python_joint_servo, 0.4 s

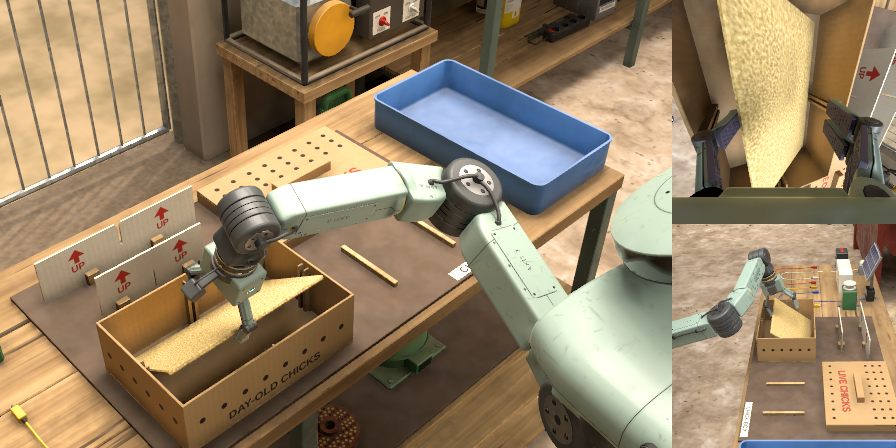R joints 12 110 -75 96 -89 97 -14, 683 330 991, 35 6 -93, 92 16 36, 100. Torso joints 582. Base. Camera -235 738 1963, 64 -44 -63, -56 -83 1
arm.servo_j([0.206, 1.924, -1.309, 1.681, -1.546, 1.696, -0.241])
arm.gripper.move(0.100)
torso.move(0.582)
base.move(0.000, 0.000, 0.000)

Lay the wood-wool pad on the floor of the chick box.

arm.servo_j([0.173, 1.853, -1.347, 1.606, -1.452, 1.729, -0.281])
arm.gripper.move(0.104)
